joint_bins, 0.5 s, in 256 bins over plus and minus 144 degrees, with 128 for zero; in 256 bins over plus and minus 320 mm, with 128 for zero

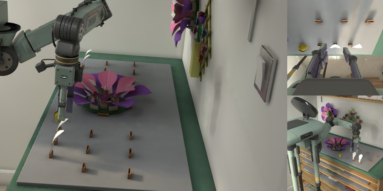R joints -16 118 76 113 -124 -90 -101, 486 -305 126, -6 0 -100, -1 -100 0, 48. Torso joints 574. Base. Camera 668 -1512 695, 4 92 -39, 100 -1 8

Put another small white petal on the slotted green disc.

129 122 128 130 133 126 125 73 128 128 128 128
